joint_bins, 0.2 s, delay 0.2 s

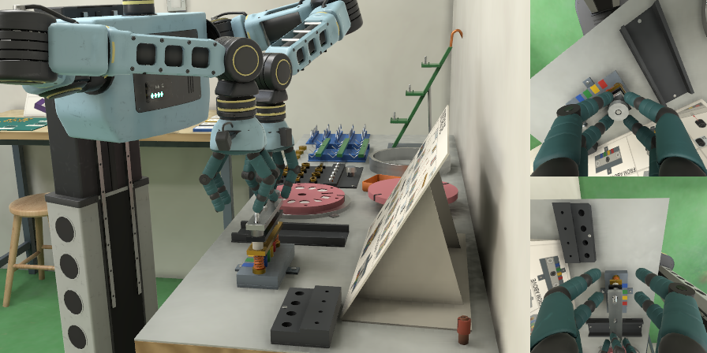R joints 107 54 -107 121 -83 82 45, 404 -180 991, 0 0 -100, -94 -35 0, 45, tips 19 -31 131, 19 30 131, -19 30 131, -19 -30 131. L joints 106 17 -108 115 -82 72 170, 345 2 952, 0 1 -100, 23 97 1, 13, tips 18 15 131, 19 -15 131, -19 -14 131, -19 15 131. Torso joints 713. Base. Camera 1009 -1029 1302, -53 81 -25, 84 54 -4

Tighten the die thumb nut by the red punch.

128 128 128 128 128 128 128 102 128 128 128 128 128 128 128 128 128 128 128 128 128 128 128 128 128 128 123 0 128 125 128 128 131 128 128 127 128 128 126 128 128 128 128 128
